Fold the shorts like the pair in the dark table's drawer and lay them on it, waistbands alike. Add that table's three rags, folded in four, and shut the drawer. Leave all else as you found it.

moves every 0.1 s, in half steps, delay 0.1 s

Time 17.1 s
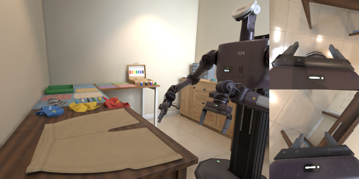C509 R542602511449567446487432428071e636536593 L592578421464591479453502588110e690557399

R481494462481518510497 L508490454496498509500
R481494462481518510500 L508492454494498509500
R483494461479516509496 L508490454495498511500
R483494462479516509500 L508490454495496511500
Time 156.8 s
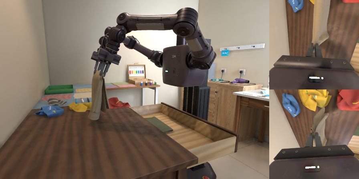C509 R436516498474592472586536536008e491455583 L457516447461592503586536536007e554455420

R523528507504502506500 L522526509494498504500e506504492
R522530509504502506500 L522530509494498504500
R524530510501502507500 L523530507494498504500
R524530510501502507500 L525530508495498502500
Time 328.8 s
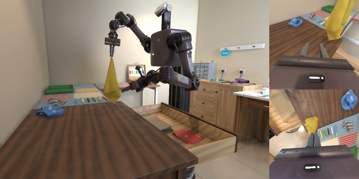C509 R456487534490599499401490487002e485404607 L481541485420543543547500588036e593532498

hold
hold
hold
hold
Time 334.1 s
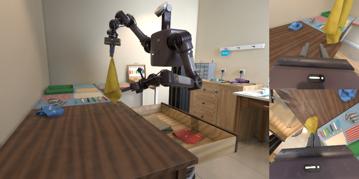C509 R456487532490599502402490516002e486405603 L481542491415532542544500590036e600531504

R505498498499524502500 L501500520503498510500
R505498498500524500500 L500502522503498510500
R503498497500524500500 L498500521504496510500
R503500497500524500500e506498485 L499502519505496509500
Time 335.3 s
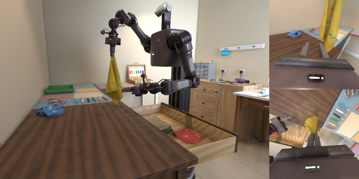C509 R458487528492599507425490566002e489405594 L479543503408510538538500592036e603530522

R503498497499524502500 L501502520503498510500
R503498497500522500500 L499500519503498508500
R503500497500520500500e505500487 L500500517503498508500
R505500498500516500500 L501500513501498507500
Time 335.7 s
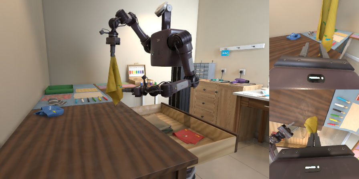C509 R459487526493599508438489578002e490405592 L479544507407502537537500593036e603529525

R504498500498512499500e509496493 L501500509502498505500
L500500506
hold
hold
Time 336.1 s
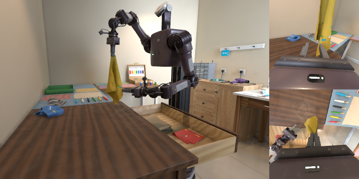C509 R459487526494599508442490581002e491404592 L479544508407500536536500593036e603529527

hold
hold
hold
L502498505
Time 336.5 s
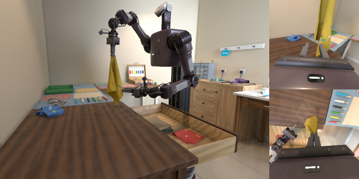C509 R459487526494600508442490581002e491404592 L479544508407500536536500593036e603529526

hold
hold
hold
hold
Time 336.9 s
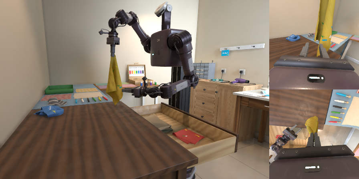C509 R459487526494600508442490581002e491404592 L479544508407500536536500593036e603529527

hold
hold
hold
hold
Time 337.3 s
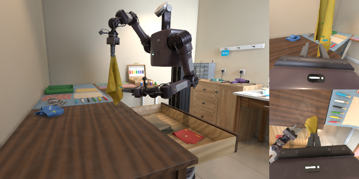C509 R459487526494600508442490581002e491404592 L479544508407500536536500593036e603529527

hold
hold
hold
hold
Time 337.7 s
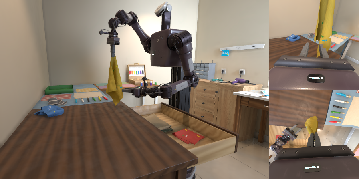C509 R459487526494600508442490581002e491404592 L479544508407500536536500593036e603529527

hold
hold
hold
hold
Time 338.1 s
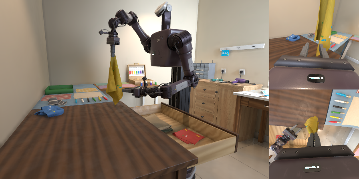C509 R459487526494600508442490581002e491404592 L479544508407500536536500593036e603529527

hold
hold
hold
hold
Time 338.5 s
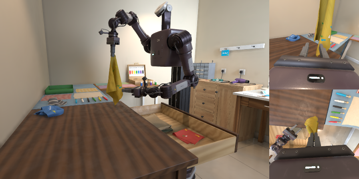C509 R459487526494600508442490581002e491404592 L479544508407500536536500593036e603529527

hold
hold
hold
hold
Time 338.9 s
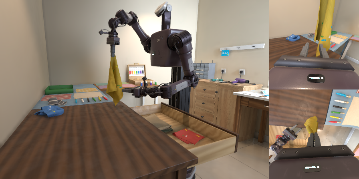C509 R459487526494600508442490581002e491404592 L479544508407500536536500593036e603529527

hold
hold
hold
hold
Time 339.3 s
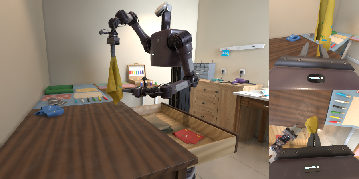C509 R459487526494600508442490581002e491404592 L479544508407500536536500593036e603529527

hold
hold
L493498506
L482498512
L474498517
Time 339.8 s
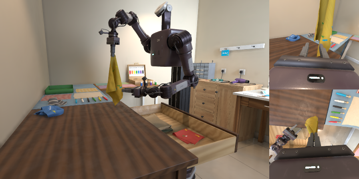C509 R459487526494599508442490581002e491404592 L477544510407500536536500593036e601530527

L471500518
L468498520
L468498520
L470498516
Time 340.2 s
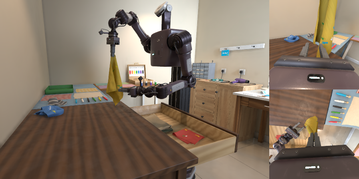C509 R459487526494600508442490581002e491404592 L471544513407500536536500593036e597531528

L472498515
L475500514
L478498513
L481498510
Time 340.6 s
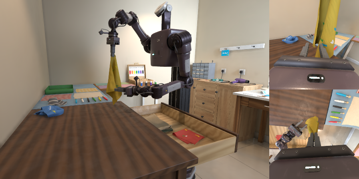C509 R459487526494600508442490581002e491404592 L464544516407500536536500593036e592532528

L484498508
L489498506
L494500504
L497500501
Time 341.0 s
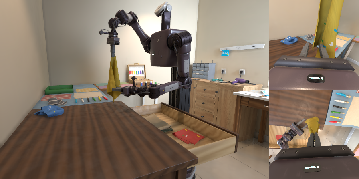C509 R459487526494600508442490581002e491404592 L461544517407500536536500593036e590532528

L499498502
hold
hold
hold
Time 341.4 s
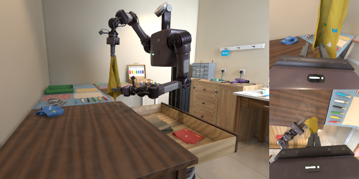C509 R459487526494600508442490581002e491404592 L460544517407500536536500593036e590532528

hold
hold
hold
hold
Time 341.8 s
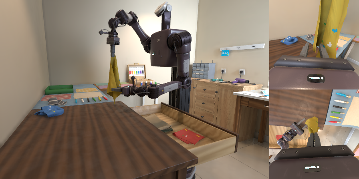C509 R459487526494600508442490581002e491404592 L460544517407500536536500593036e590532528

hold
hold
hold
hold
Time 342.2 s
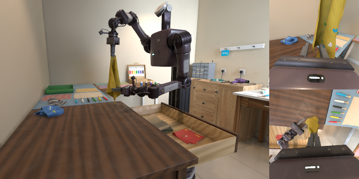C509 R459487526494600508442490581002e491404592 L460544517407500536536500593036e590532528

hold
hold
hold
hold
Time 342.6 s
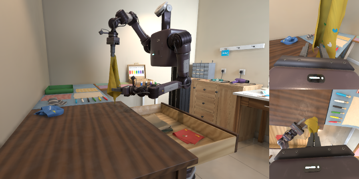C509 R459487526494600508442490581002e491404592 L460544517407500536536500593036e590532528

hold
hold
hold
hold
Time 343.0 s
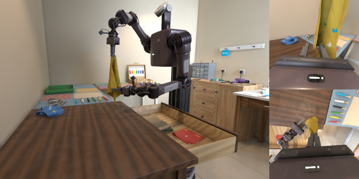C509 R459487526494600508442490581002e491404592 L460544517407500536536500593036e590532528

hold
hold
hold
hold
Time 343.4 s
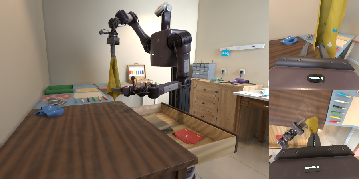C509 R459487526494600508442490581002e491404592 L460544517407500536536500593036e590532528

hold
hold
hold
hold
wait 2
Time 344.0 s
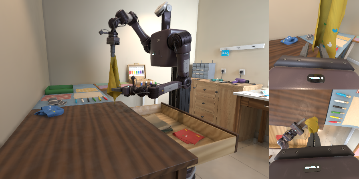C509 R459487526494600508442490581002e491404592 L460544517407500536536500593036e590532528

hold
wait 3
L504498502500500500484
L504498500500500500473
L504500500e495500502
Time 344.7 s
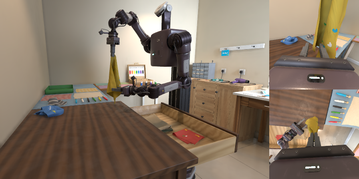C509 R459487526494600508442490581002e491404592 L461544517407500536536500593036e590532528

L504500500e495500502
L504498502e496500500
hold
hold
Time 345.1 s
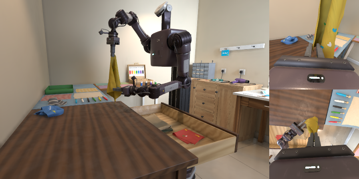C509 R459487526494600508442490581002e491404592 L461544517407500536536500593008e590532529

L501498503500500500492
hold
hold
hold
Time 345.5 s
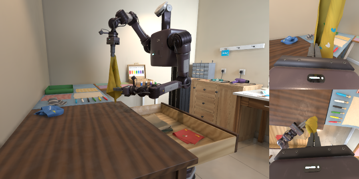C509 R459487526494600508442490581002e491404592 L461544517407500536536500593002e590532529

hold
hold
hold
hold
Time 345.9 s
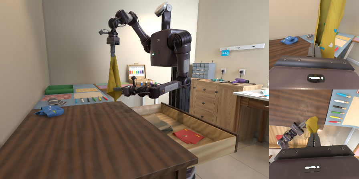C509 R459487526494600508442490581002e491404592 L461544517407500536536500593002e590532529

hold
R501498507499496502500 L505496498496502498500
R501498513498490504500 L509492493491504494500
R502498520496484505500 L515486489488506493500
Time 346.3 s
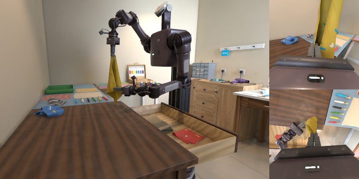C509 R459487527492599507439490579002e491404594 L462543516407503537537502593002e591532527

R503500525493478506500 L519484486484508491500
R501502529491474505500 L519484484482510491500
R501502530491474507500 L519482484482510491500
R501504529493474508500 L519480484480510490500
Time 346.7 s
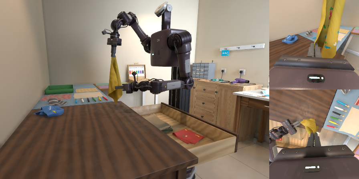C509 R459488533487599499426491567002e489402606 L466540512411515542544511589002e593533520

R502504527493474508500 L519478486480510490500
R503504525493474508500 L519480486480510490500
R505504526493474508500 L520480487480510490500
R505506526493474508500 L520478487482510491500
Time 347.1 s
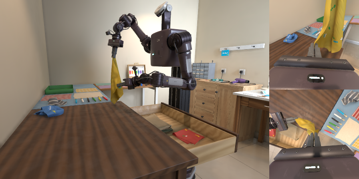C509 R459489538482598491415489551002e488401617 L470536509416528546552520583002e593533510

R503508525491472507500 L518478488483510489500
R503512525493472506500 L518478488481512488500e487494432
R503514525493474506500 L517478490480512490500e493486417
R504516523493474508500e489522549 L517478490480510490500e496478410
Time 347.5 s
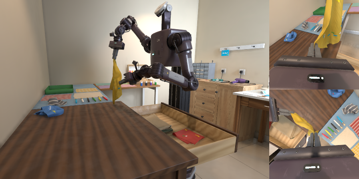C509 R459492543480596481406487532002e487403629 L474531506422542547560527575002e591532495

R504518523493474508500e482532551 L519478490480510490500e494472409
R504520521491474507500 L518476492482510491500e489466409
R505522519491474507500 L517478494482512491500e484460412
R508520518493474508500e486534544 L516478493481512488500e478454416
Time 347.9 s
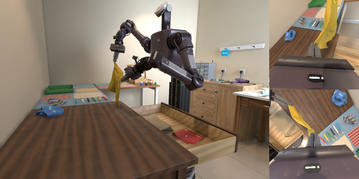C509 R460496548479593470402483514002e485410640 L478526504430555546568532566002e590524475

R508520516493474508500e482544544 L515478495481510488500e474448420
R506524517493474508500 L515478500482510491500e474446427
R505524515493472508500 L515478500480510490500e469444433
R507524514493472508500e491544539 L515478500480510490500e462442439
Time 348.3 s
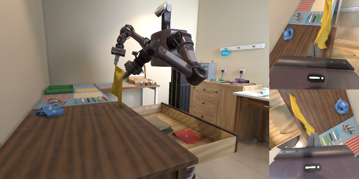C509 R461502551481590460403476492002e483418650 L481521503439568541576535555002e584512459

R509528515493474506500e487556542 L515478500483512489500e459442447
R507530514493474506500e490560541 L515478500483512489500e456442454
R508530512491474507500e493558538 L513478499480510490500e458432455
R508528512491476507500e496556535 L513480501482510491500e463424457
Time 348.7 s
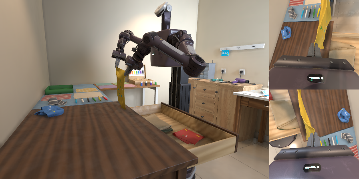C509 R463509554486586451408470474002e481431660 L484517503449578535583535543002e576498448

R509526510493478506500e499550528 L513480501484508491500e469426466
R508522507496482505500e501536518 L511484500488506493500e473440476
R505514504496486505500 L509488499491506494500e480456485
R504508502 Le490476494
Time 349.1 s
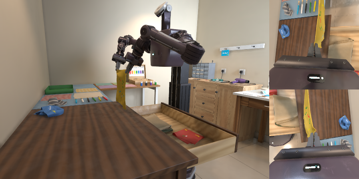C509 R464514555489584446413466464002e482439665 L485514502454584530587534536002e571484442

L504498500498502499500
hold
hold
L501498503
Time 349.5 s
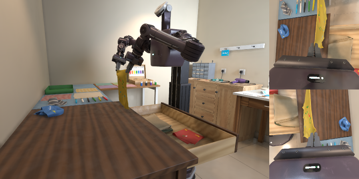C509 R464514555489584446413466464002e482439665 L486514502455584530587534536002e571483441

hold
hold
R500498500
hold
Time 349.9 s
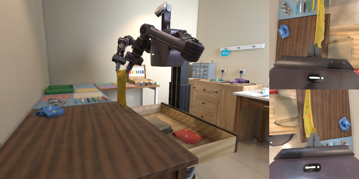C509 R463514555489584446413466464002e482439665 L486514503455584530587534536002e570483441

hold
hold
hold
hold
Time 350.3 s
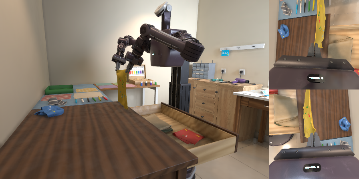C509 R463514555489584446413466464002e482439665 L486514503455584530587534536002e570483442

hold
hold
hold
hold
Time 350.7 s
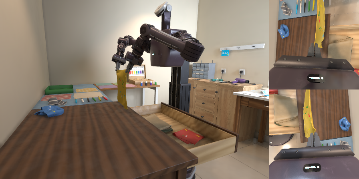C509 R463514555489584446413466464002e482439665 L486514503455584530587534536002e570483442

hold
hold
hold
B499505500
B499513500
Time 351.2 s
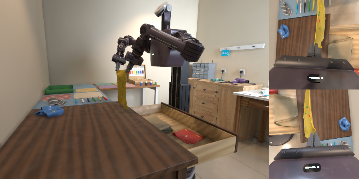C509 R463514555489584446413466464002e482439664 L486514502455584530587534536002e571483441

B498522500
B497530500
B496538500
B495545500
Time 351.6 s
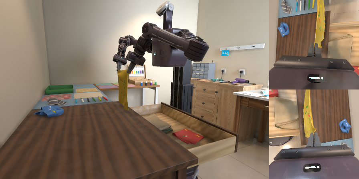C509 R468514546489584446413466464002e488439653 L491514493455584530587534536002e577483429

B494550500
B494555500
B494559500
B493561501
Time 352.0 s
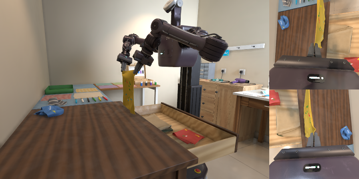C509 R480514525489584446413466464002e500439631 L502514473455584530587534536002e588483408

B493562501
B493563500
B493561500
B493558500
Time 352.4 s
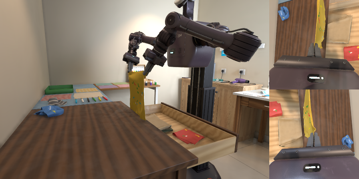C509 R495514496489584446413466464002e513439607 L517514444454584530587534536002e602483383

B494554500
B495550500
B496544500
B496536500
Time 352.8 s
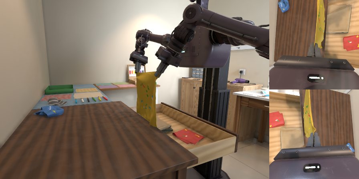C509 R505514478489584446413466464002e524439586 L527514426454584530587534536002e613483363

B497528500
B498521500
B499512500
hold
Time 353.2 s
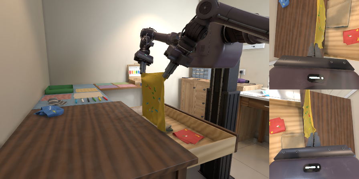C509 R511514467489584446413466464002e529440578 L533514415454584530587534536002e617483355

hold
B500500500
hold
hold
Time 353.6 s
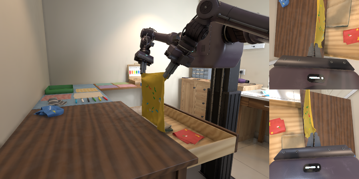C509 R510514468489584446413466464002e528439578 L532514416455584530587534536002e617483355

hold
hold
hold
hold
